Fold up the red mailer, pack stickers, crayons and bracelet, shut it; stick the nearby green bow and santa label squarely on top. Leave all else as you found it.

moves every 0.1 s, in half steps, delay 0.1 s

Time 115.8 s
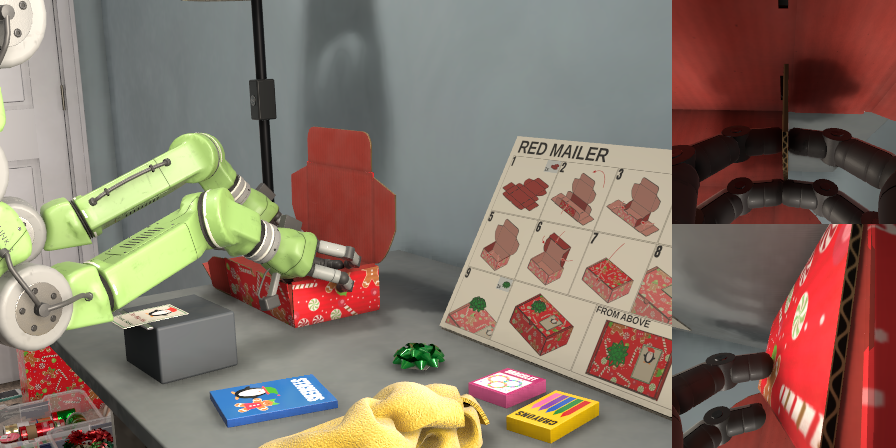C511 R497585591570550551433522571018t519487631i518521630m482504630r482479630e405564501 L476586642558574533451500587000t519507630i518494632m482495630r482504629e372560592

R502496502t500502498i500494498m500495497r500506498
R502496502i500493497
R502498502500498500500t500504498m500496498
R500504502i500495498r500503499
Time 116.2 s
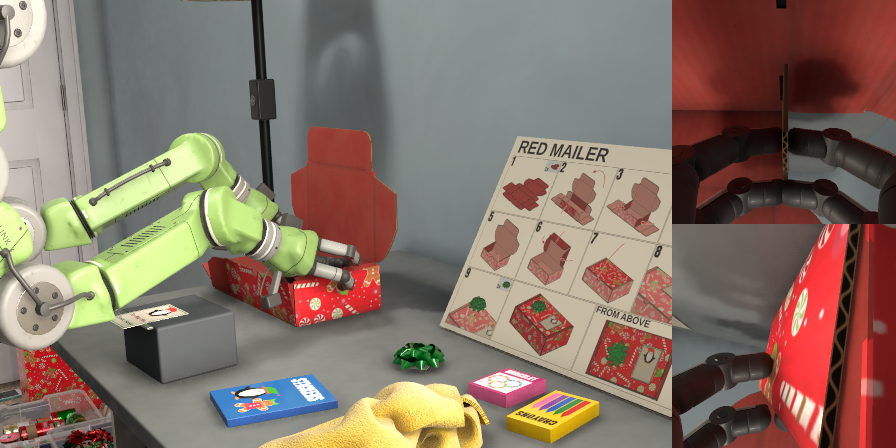C511 R497584592570550551433522571016t519487630i518519630m482500628r482484628e405564501 L476586642558574533451500587000t519507630i518494632m482495630r482504629e372560592

R500510500m500498500r500502500
R498516500
R498520500t500505498i500496499m500497499r500502500
R496526501i500495499m500497498r500503499
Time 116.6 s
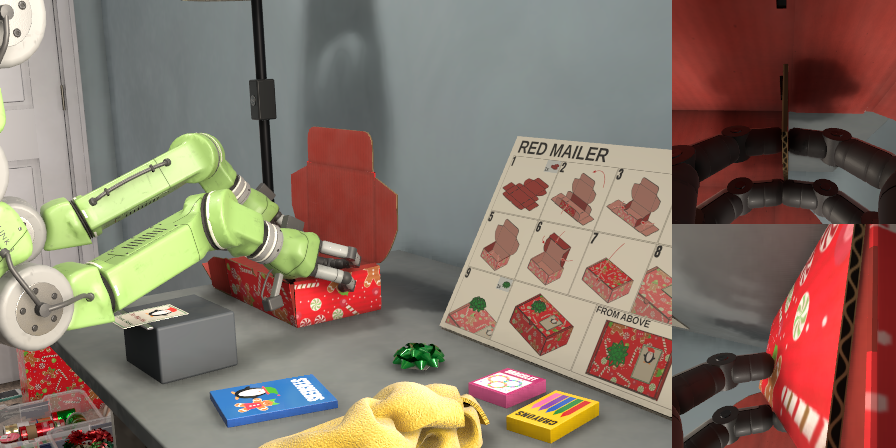C511 R497585592570549552432521571014t519487630i518517629m482499628r482485628e405564501 L476586642558574533451500587000t519507630i518494632m482495630r482504629e372560592

R496532499t500506497i500494498m500496497r500505498
R496538499t500507497i500493497m500495497r500506498
R495544497t500508496i500493496m500494496r500507497
R493550497
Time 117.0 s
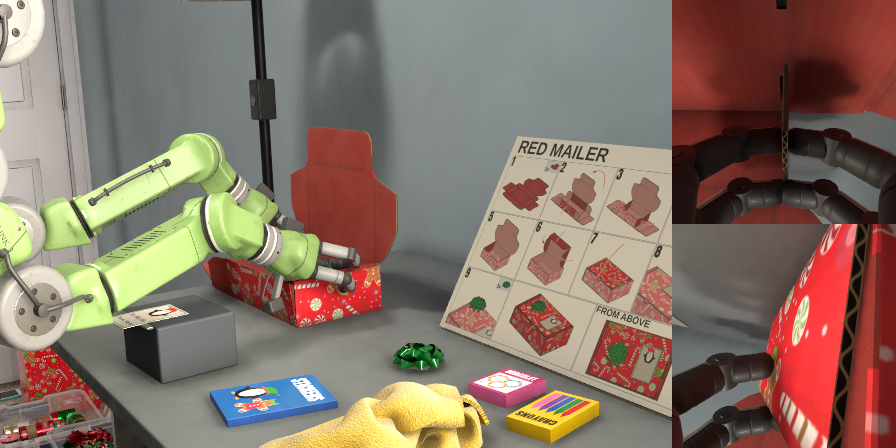C511 R498585592571548552433522571010t519487630i518512628m482498627r482486627e405564501 L476586642558574533451500587000t519507630i518494632m482495630r482505629e372560592

R493556495
R491558495
hold
hold
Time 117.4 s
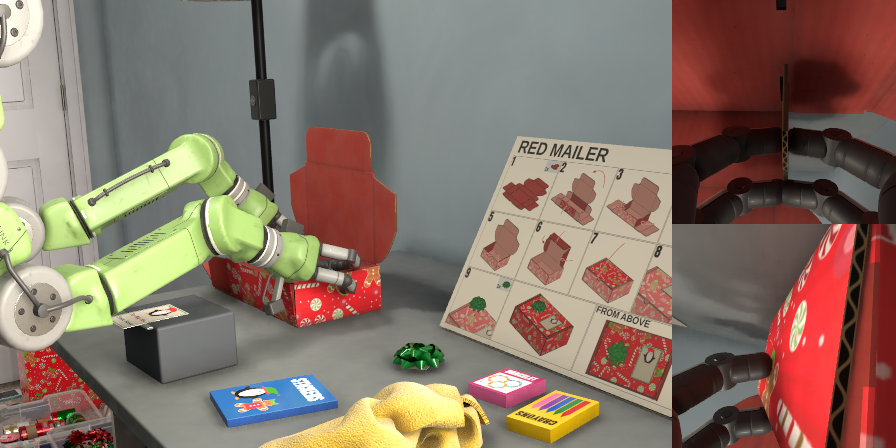C511 R498586592571547553433522571008t519486630i518510626m482498627r482486627e405565501 L476586642559574533451500587000t519507630i518494632m482495630r482505629e372560592

hold
hold
hold
R495548495495500507500t499515492i500490494m500488491r500514494
R497540494493500509500t499521486i500481486m500480482r500523486
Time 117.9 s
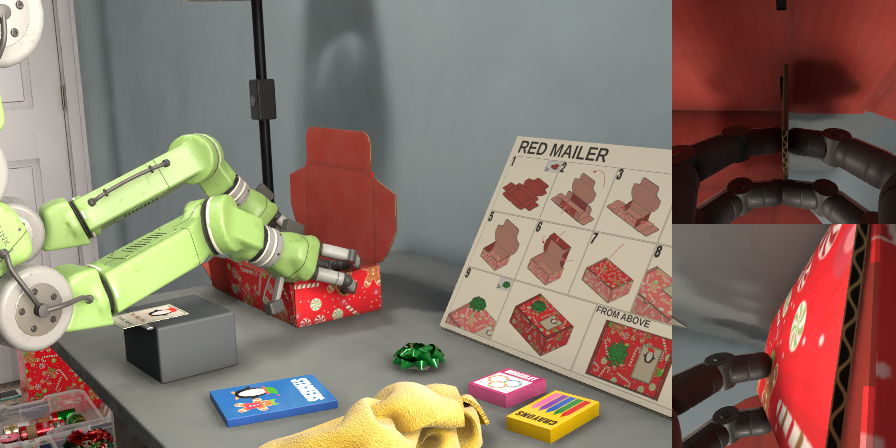C511 R498586592570548553432522570008t519486630i518510626m482498626r482486626e405565501 L476586642559574533451500587000t519507630i518494632m482495630r482505629e372560592

R499532496494500511500t500522485i500480485m500479481r500524485
R500524498494500511500
R500520500493498509500i500479484
R502516502495498507500
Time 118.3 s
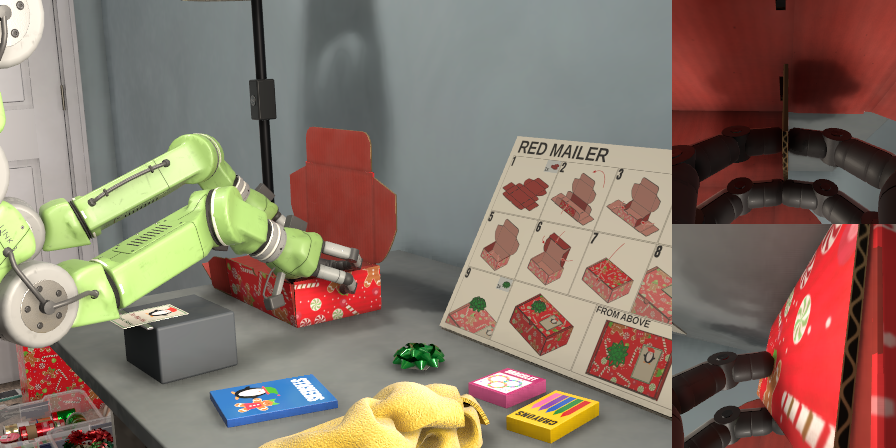C511 R498586592568553551431522569008t519488631i518511628m482498626r482487626e406564502 L476586642559574533451500587000t519507630i518494632m482495630r482504629e372560592

hold
hold
hold
hold
hold
